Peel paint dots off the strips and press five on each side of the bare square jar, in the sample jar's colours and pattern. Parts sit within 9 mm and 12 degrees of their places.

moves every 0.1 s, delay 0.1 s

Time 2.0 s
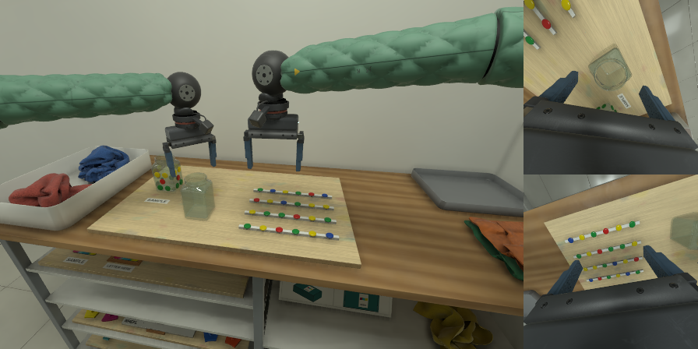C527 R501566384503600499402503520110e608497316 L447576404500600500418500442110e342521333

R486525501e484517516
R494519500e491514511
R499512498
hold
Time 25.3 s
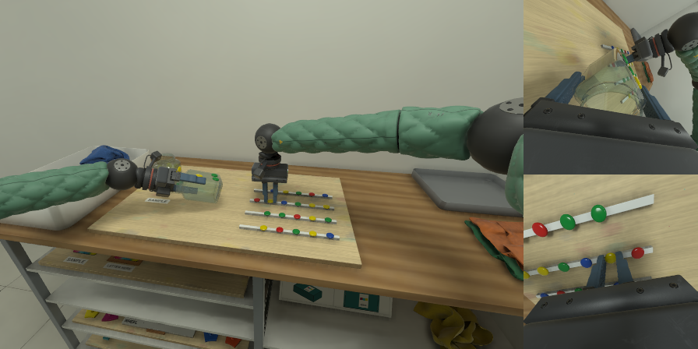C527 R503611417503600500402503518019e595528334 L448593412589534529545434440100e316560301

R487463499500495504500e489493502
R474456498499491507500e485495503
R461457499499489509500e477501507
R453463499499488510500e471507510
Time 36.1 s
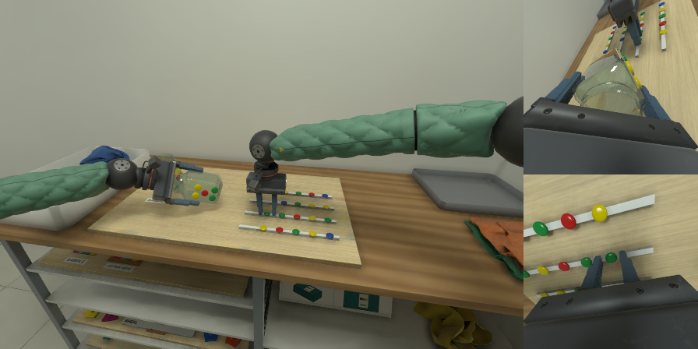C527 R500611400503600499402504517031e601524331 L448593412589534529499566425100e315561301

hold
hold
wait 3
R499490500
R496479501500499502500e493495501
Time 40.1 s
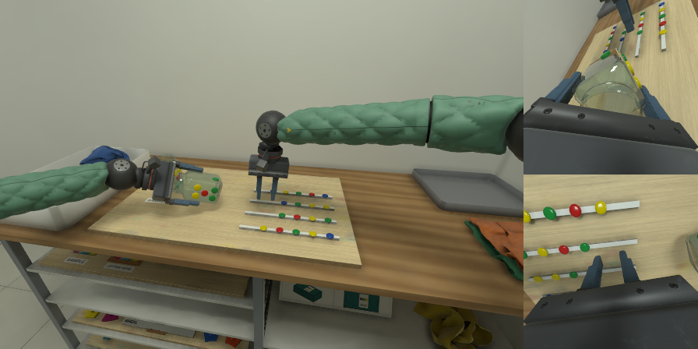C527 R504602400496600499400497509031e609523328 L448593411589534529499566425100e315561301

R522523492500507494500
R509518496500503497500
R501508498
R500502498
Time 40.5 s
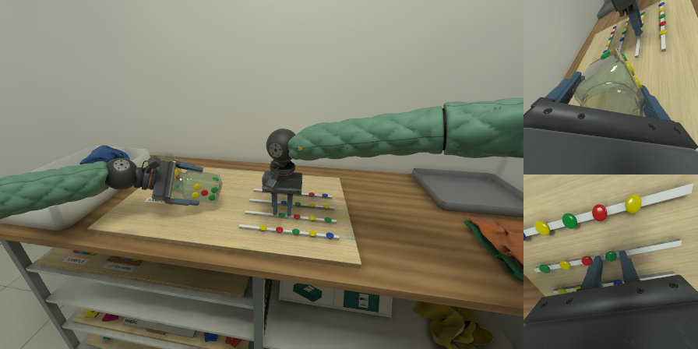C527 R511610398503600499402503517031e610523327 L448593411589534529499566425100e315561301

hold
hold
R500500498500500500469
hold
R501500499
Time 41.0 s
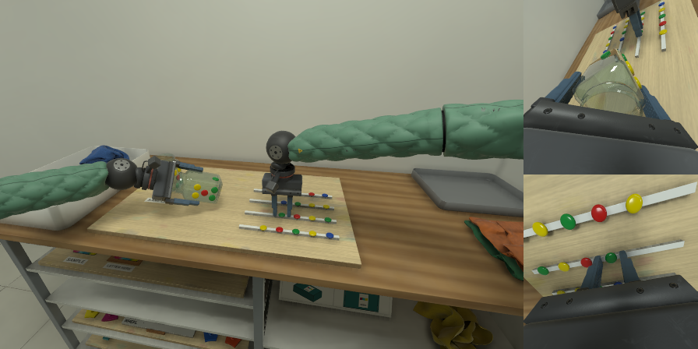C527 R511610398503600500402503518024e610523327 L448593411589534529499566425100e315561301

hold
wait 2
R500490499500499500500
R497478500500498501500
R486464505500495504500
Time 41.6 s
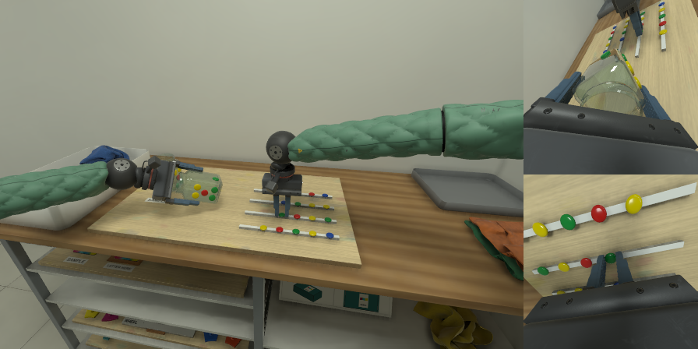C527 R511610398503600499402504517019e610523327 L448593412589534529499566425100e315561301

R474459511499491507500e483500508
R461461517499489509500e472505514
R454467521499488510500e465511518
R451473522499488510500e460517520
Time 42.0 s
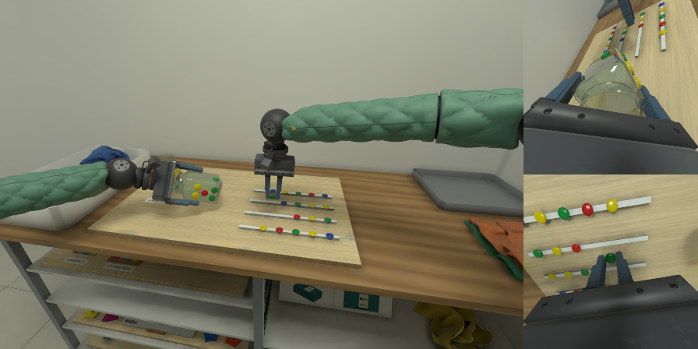C527 R502595402495600498400495507019e605521329 L448593411589534529499566425100e315561301

R451473522499488510500e458518519
R450474521500488510500e455517518
R449476521500488511500e451518518
R451481518500489510500
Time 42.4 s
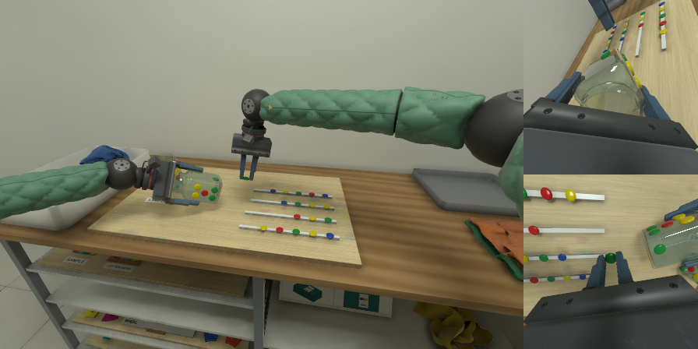C527 R481585412482598494402482490019e590525335 L448593411589534529499566425100e315561301

R454489515500489510500
R462505508500490509500
R473518502500492507500
R486520498
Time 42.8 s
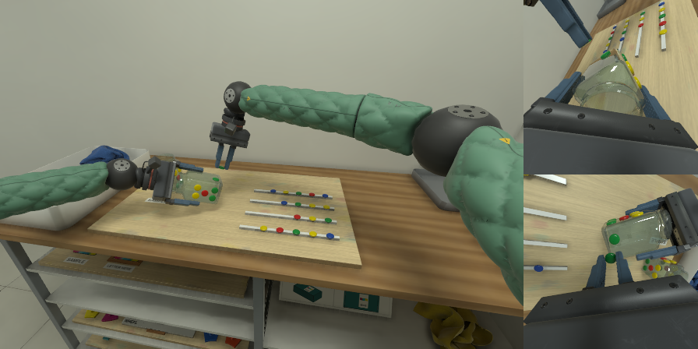C527 R462581419470595490409468475019e575533340 L448593411589534529499566425100e316561301

R494512497500499501500
R498505497
hold
hold
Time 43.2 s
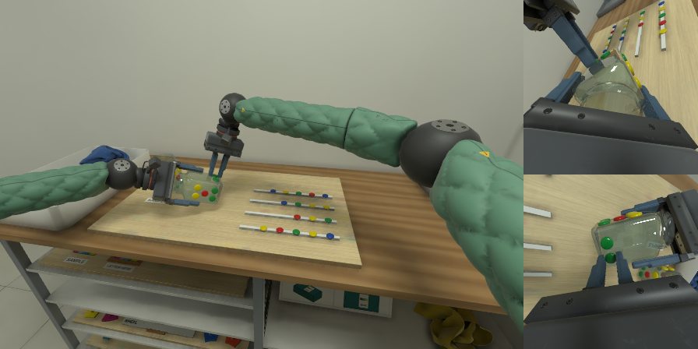C527 R458588418468594488410466472019e573538341 L448594411589535529498566425100e316560301

hold
R501500498500500500510
R501499498500500500508
R500499498
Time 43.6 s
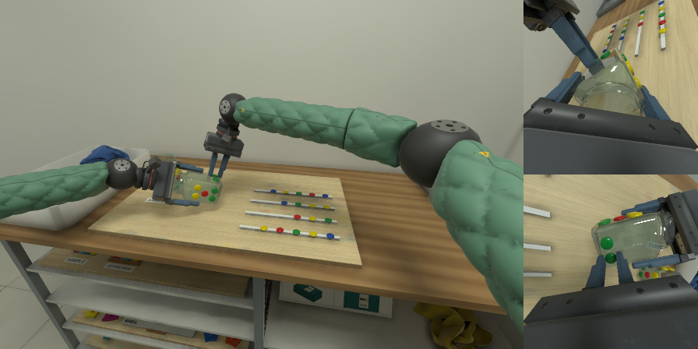C527 R458588418468594488410466472029e573538341 L448594411589535529498566425100e316560301

hold
R501498499
R504491499
R509482499500501500500
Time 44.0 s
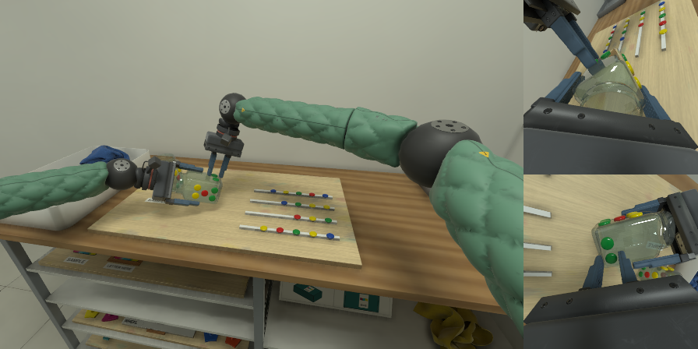C527 R458587418468594488410466471027e573538341 L448593411589534529499566425100e316561301

R520477493501505497500e507484496
R532479484501508494504e519477493
R539490473501510491500
R543503466501512490500
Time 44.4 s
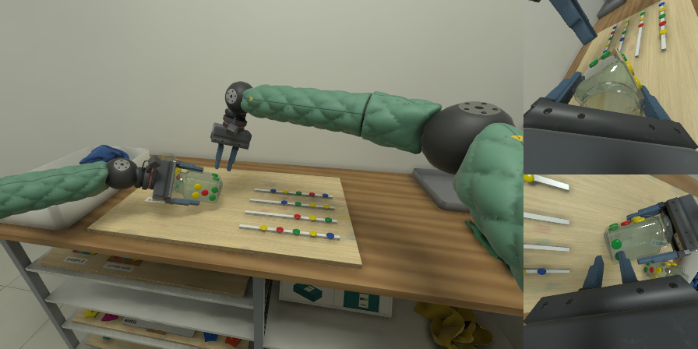C527 R468580414473596491407471478027e579530339 L448593411590534529499566425100e316561301

R541513461501512491500
R539517459500512491500e532486486
R537519456500512490500
R535521456500511490500
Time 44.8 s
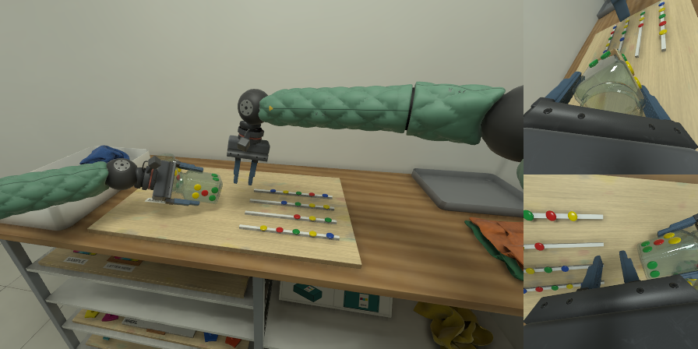C527 R483585399484599496401484495031e596522332 L448593411589534529499566425100e315560301

R531528460501511490500
R527537467501512490500
R518543477500511491500e497503503
R511543487500509492500
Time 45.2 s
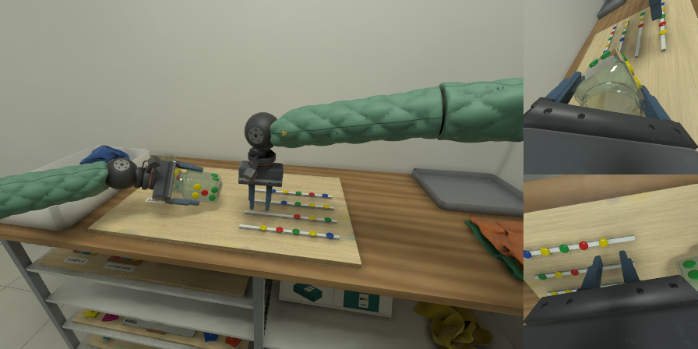C527 R495598384498600500401498511031e606516327 L448593412589534529499566425100e315561301

R505531494500505495500
R502520497
R501507499
hold
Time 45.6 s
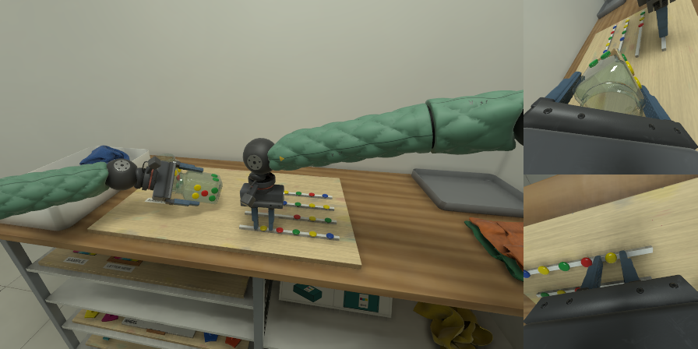C527 R497611382504600499402504517031e604519328 L448593411589534529499566425100e316561301

hold
hold
R501500499500500500469
hold
hold
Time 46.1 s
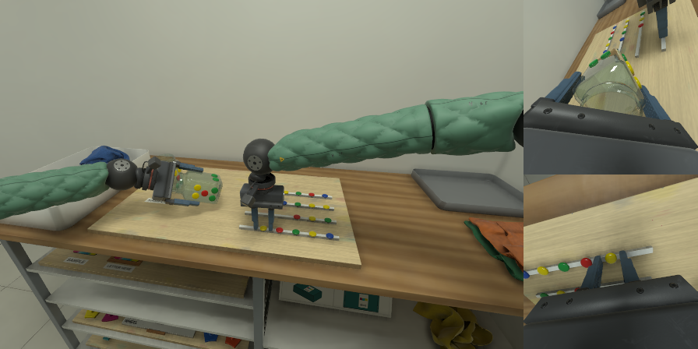C527 R497611383503600499402503517024e604519329 L448593412589534529499566425100e315561301

hold
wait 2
R500490499
R498478501500498501500
R489462506500495504500e494494500
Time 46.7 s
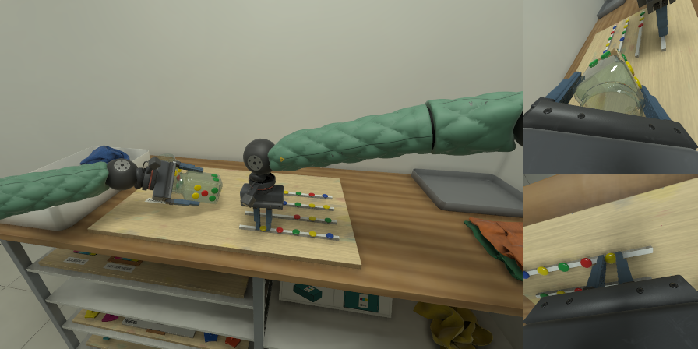C527 R497609382503600499402503517019e604518328 L448593412589534529499566425100e315561301

R479455512499491507500e489499504
R469456519499489509500e482506509
R462462525499488510500e474512514
R459467527499488510500e467515517
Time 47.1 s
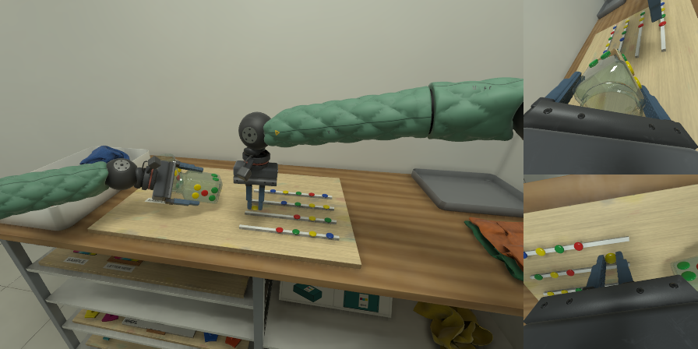C527 R489594388495600498400495507019e602516329 L448593412589534529499566425100e315561301

R458467527499488510500e464516517
R457468526500488510500e460517517
R455471525500488510500e456520517
R452478523500488510500e451522517
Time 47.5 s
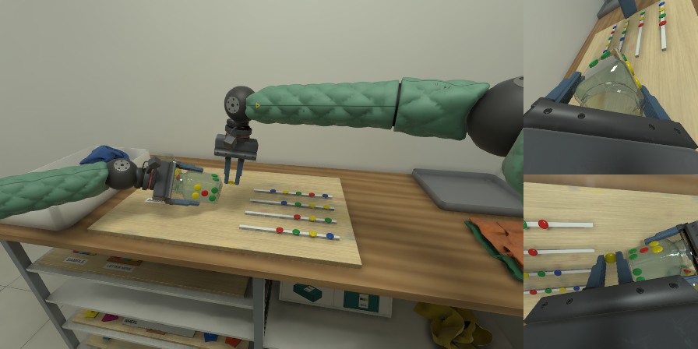C527 R469579401480598494403480488019e585522336 L448593411589534529499566425100e316561301

R452488520500489510500e451525516
R460505512500491509500e460528514
R473517504500493507500e474527510
R485519498500496504500e484524507
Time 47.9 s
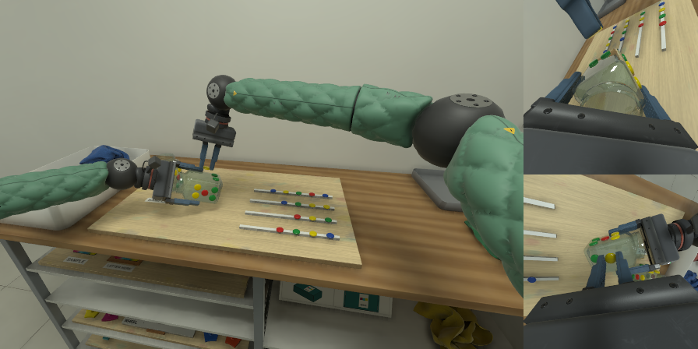C527 R452578408470595489409468474019e572531340 L448593411590534529499566425100e316561301

R493513497e487516505
R498506497
hold
hold
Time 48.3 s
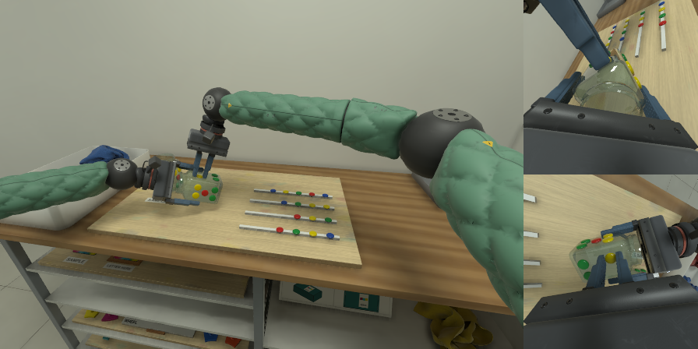C527 R449583408468594488410466472019e571533341 L448593411589535529498566425100e316560301

hold
R500500499500500500510
R500500498500500500508
hold
R500499498
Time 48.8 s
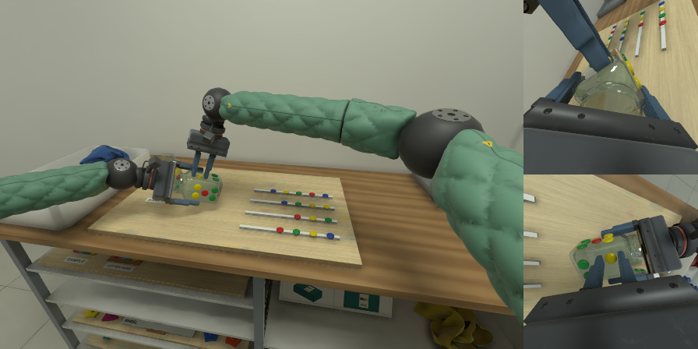C527 R449583408468594488410466472027e571533341 L448593411589534529499566425100e316560301

R501498499
R504490500
R510482502500501499500
R523479506501504497500
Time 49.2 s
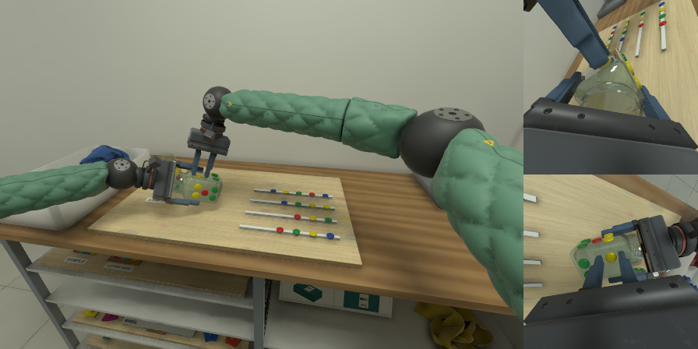C527 R450581408468594488410466472027e571533341 L448593411589534529499566425100e316560301

R535484510501507495504
R547498515501509493500
R553510518501510492500
R554519518500510492500e515502498
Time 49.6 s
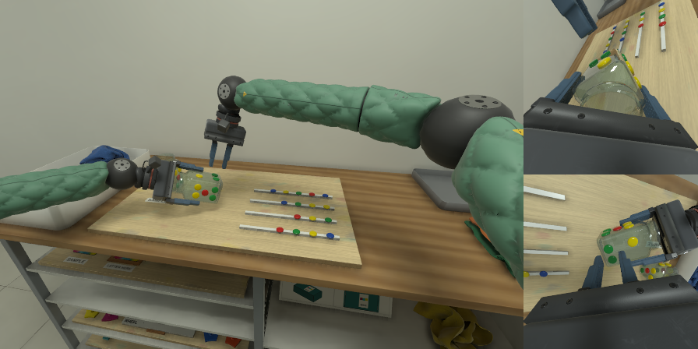C527 R465577413474596492406473481031e578528339 L448593411589534529499566425100e316560301

R554520518501510492500e514502498
R553521517501509491500e513503497
R554521517501510491500
R555521517501510491500
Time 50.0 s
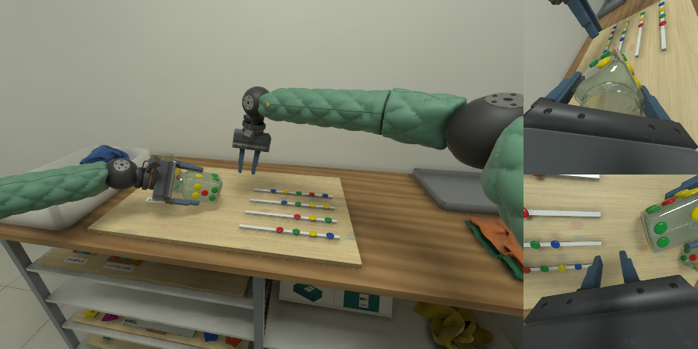C527 R489588422486599496401486496031e589527336 L448593411589534529499566425100e316561301

R553521517501510492500
R552523516501510492500
R550526515501510492500
R540532512501509492500e499513503
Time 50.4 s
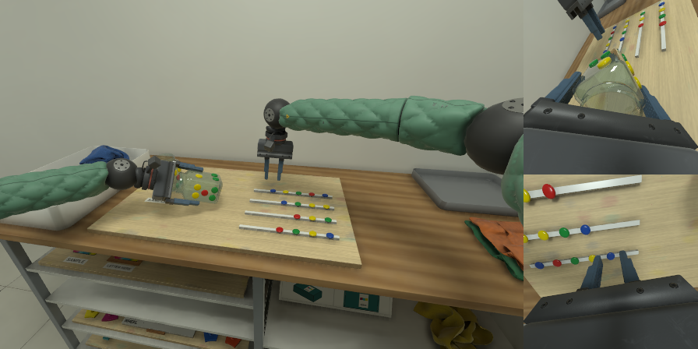C527 R508596428496600498400496509031e594528335 L448593411589534529499566425100e315561301

R526535508501508493500
R513529503
R505519500
R502507499
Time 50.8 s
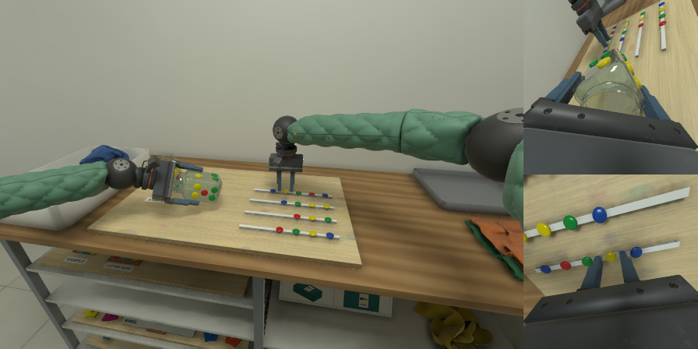C527 R517609431503600499402503517031e596532335 L448593411589534529499566425100e315561301

hold
hold
hold
R501500498500500499469
hold
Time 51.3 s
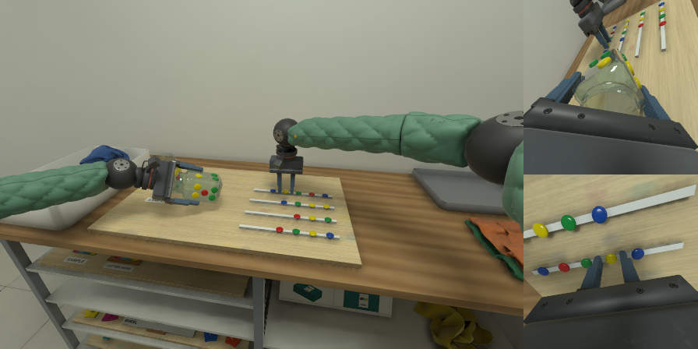C527 R518610432503600499402503517031e596533335 L448593411589534529499566425100e315561301

hold
R501500498500500500500
hold
hold
R500490498
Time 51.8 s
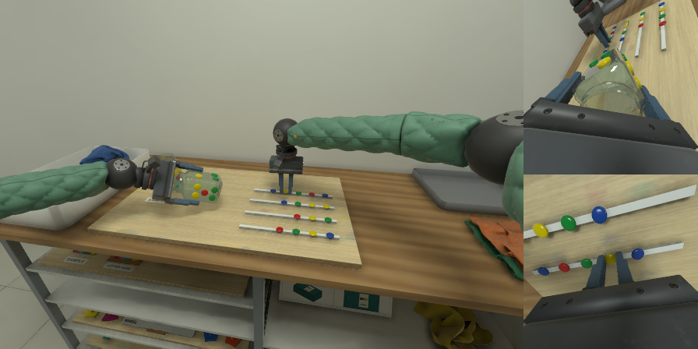C527 R518610432503600500402503517019e596533335 L448593411589534529499566425100e315561301

R496478498500499501500
R484464495499496504500
R471459491499492506500
R457462488499490508500e478496506
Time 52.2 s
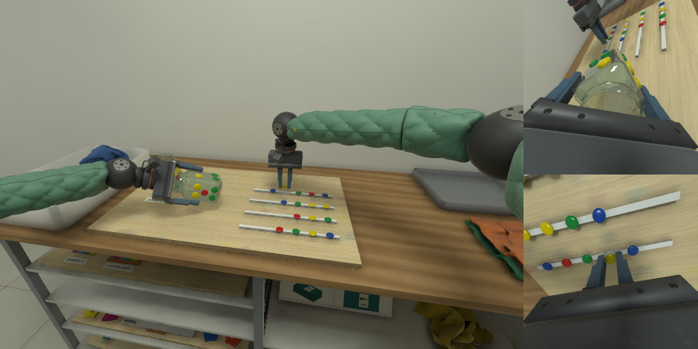C527 R513601430500600499401500514019e595529334 L448593411589534529499566425100e315561301

R451470487499490508500e473499508
R447475487499490508500
R445475486499490509500
R445476485500490509500
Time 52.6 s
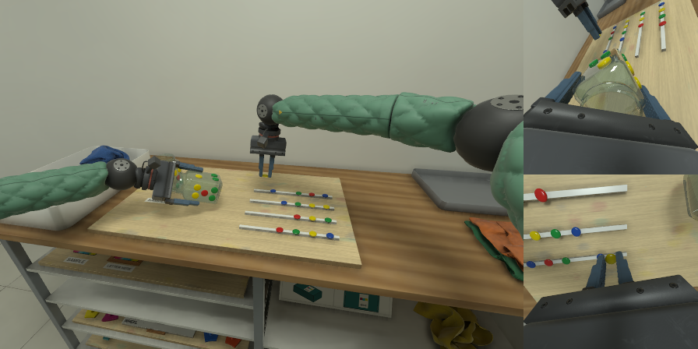C527 R496591427491600497400491501019e589527336 L448593411590534529499566425100e315561301

R446476485500490509500
R445476484499490509500
R445477485499490509500e461506508
R444481484499490509500
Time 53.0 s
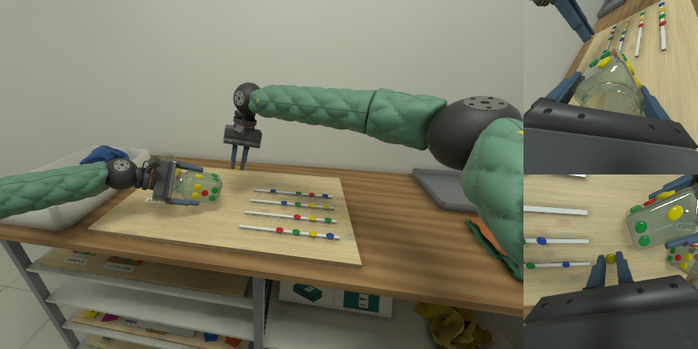C527 R473581421480598494403479487019e579528338 L448593411589534529499566425100e316561301

R446487484500490508500
R456501486500492507500
R469513490500494506500
R484516494
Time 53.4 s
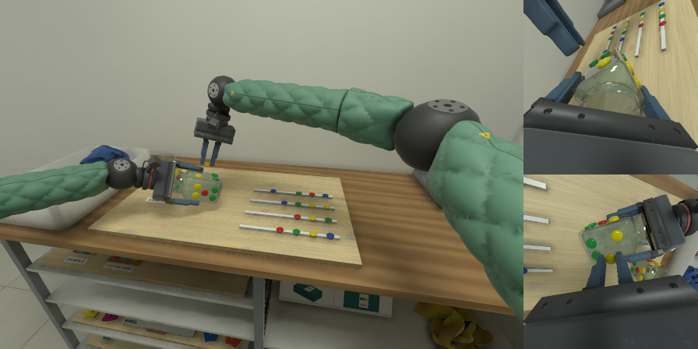C527 R450578415469595489409468474019e566532341 L448593411590534529499566425100e316560301

R492513495500498501500
R498505497500499500500
hold
hold
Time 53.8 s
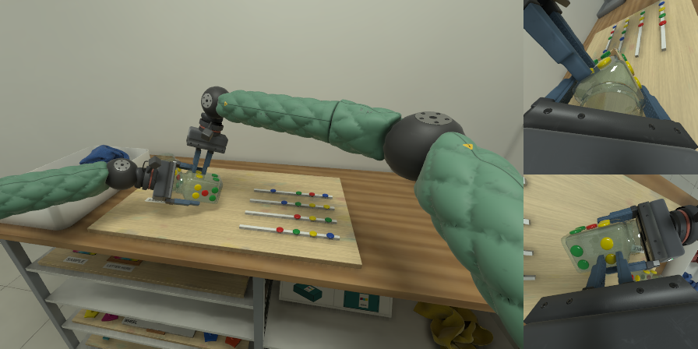C527 R447583414468594488410466471019e565535342 L448593411589534529499566425100e316560301

hold
R501500499500500500510
R501500499500500500508
hold
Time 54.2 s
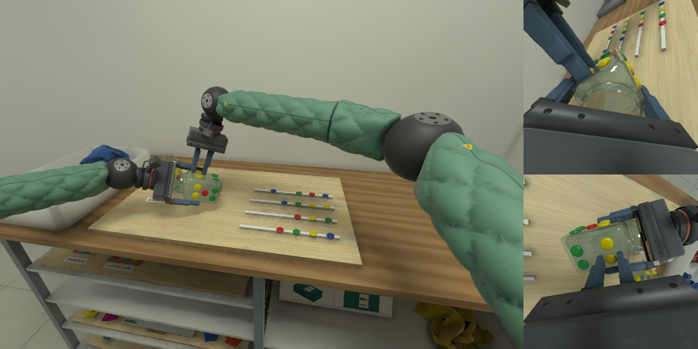C527 R447583414468594488410466471029e565535342 L448593411589534529499566425100e316560301

hold
R501498498
R504490499
R510482499500501500500
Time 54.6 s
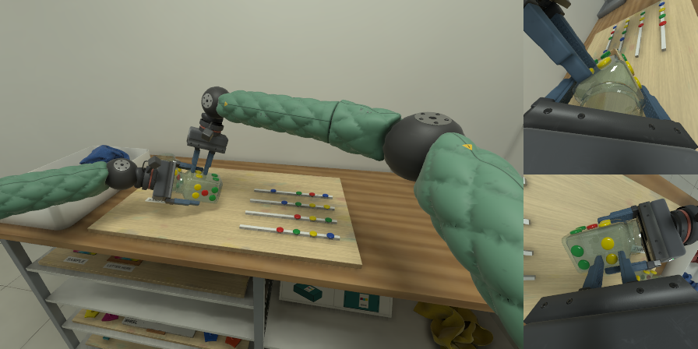C527 R447582414468594488410466471027e565535342 L448593411589534529499566425100e316561301

R522478496501504497500
R535481489501507494504e520482494
R544494481501509493500e532483492
R550506476500510492500e540488490
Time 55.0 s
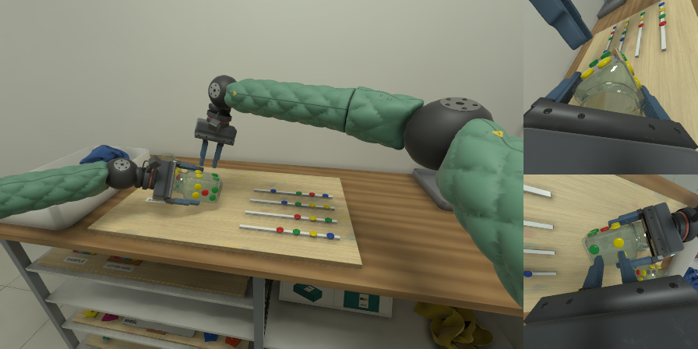C527 R459576411473596492406472479031e576526338 L448593411590534529499566425100e316560301

R552517472500510492500e541492490
R549520471500510492500
R548523469501510491500
R547523468501510491500
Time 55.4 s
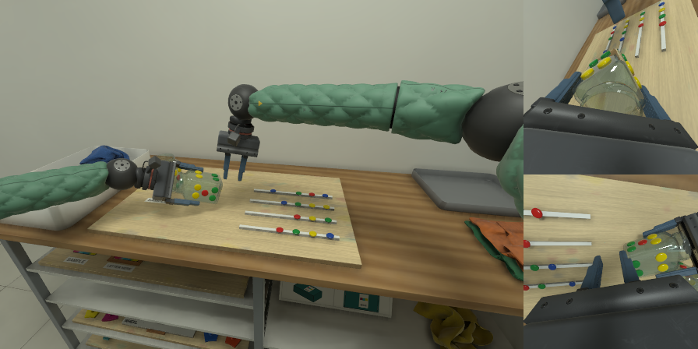C527 R479584399483599496402483493031e595521333 L448593411589534529499566425100e315561301

R547522469501510492500e532493486
R546523470500510492500e528494487
R547526470500510492500e526495487
R543528471500510492500
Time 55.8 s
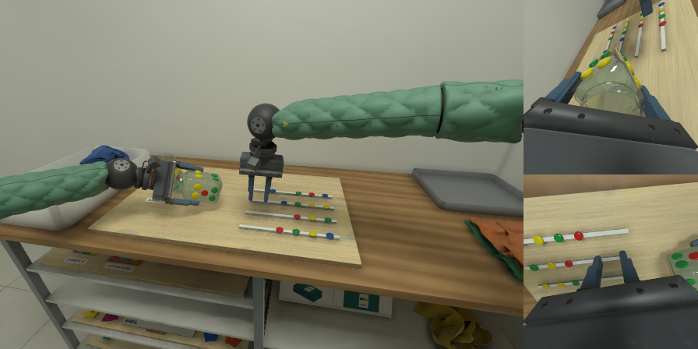C527 R498595387494600499400494506031e609517325 L448593411589534529499566425100e315561301

R535534477500509492500
R524536484500508493500
R512531491
R504519496
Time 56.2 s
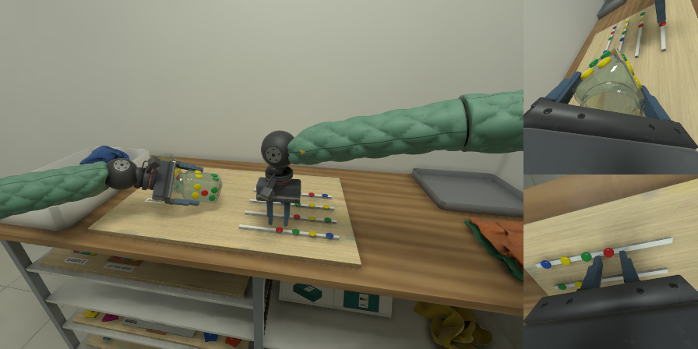C527 R508607381503600499402503517031e614518323 L448593412589534529499566425100e315561301

R501508498
hold
hold
R501500499500500499500
R501500499500500499469
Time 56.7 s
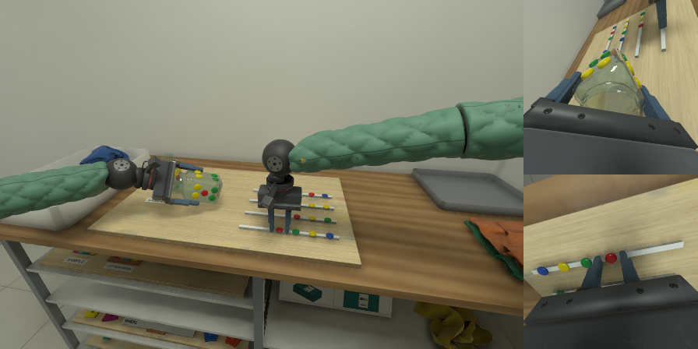C527 R508611381503600499402503517031e615520324 L448593412589534529499566425100e315561301

hold
hold
hold
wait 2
R501492499500501500500e495498502
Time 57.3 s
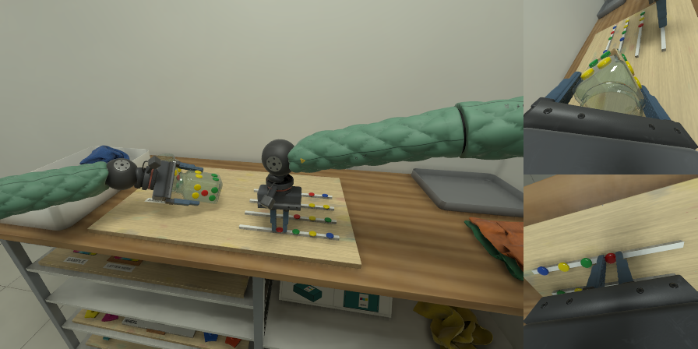C527 R508611381503600499402503517019e614520324 L448593412589534529499566425100e315561301

R500482499500502500500e495493500
R497469501499507502500e495490499
R492462503497512503500e493491500
R485459508496516504500e486492504
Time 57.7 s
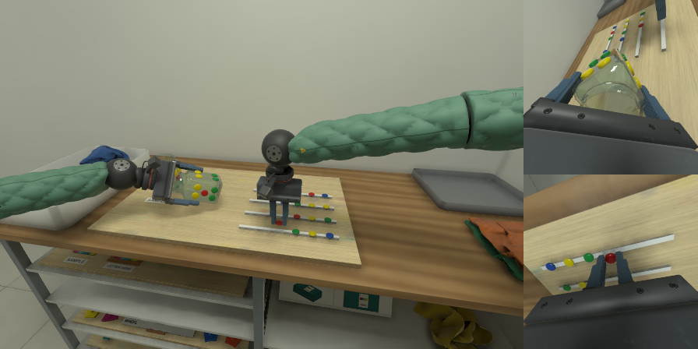C527 R507603381502600498403502524019e614516323 L448593411589534529499566425100e315561301

R478464513495517504500e480496508
R471471519495518505500e472500513
R467479522496518505500
R463482524496519505500
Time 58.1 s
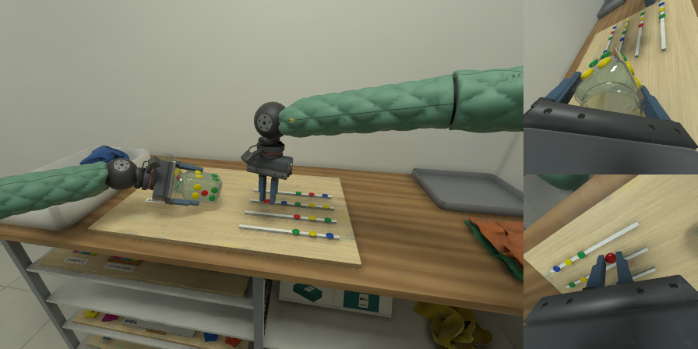C527 R498590388494599491412499547019e608512324 L448593412589534529499566425100e315561301

R463484524496518504500
R463484524496518504500
R463484524497518505500e460506515
R464484524497518505500
